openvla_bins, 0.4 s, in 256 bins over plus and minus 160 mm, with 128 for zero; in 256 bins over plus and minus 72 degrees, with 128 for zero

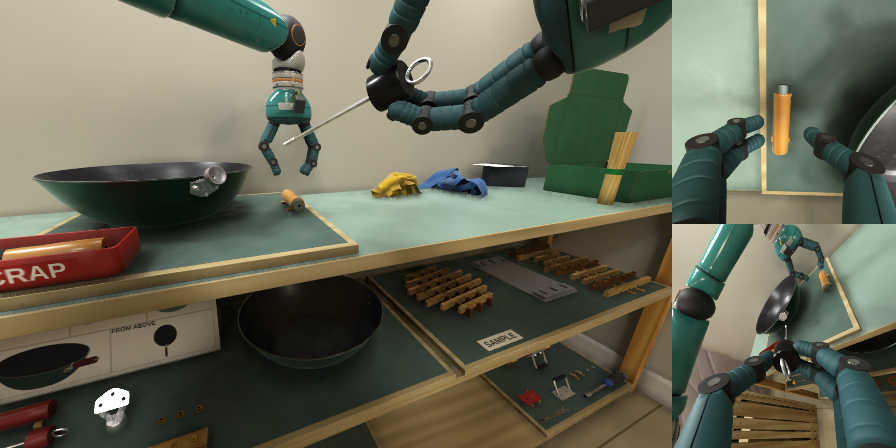R 48 -111 207, -74 13 66, 58 61 54, 18, tips 0 -17 145, 12 18 146, -12 17 146. L -95 -119 569, -1 95 30, -93 10 -35, 43, tips 0 31 146, 12 -30 147, -12 -29 147. Base. Camera 942, 0 -95 -30

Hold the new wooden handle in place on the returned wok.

128 128 128 128 128 128 5 128 128 128 128 128 128 128 128 128 129 135 131 128 128 128 83 128 126 128 128 130 128 128 130 128 128 128 128
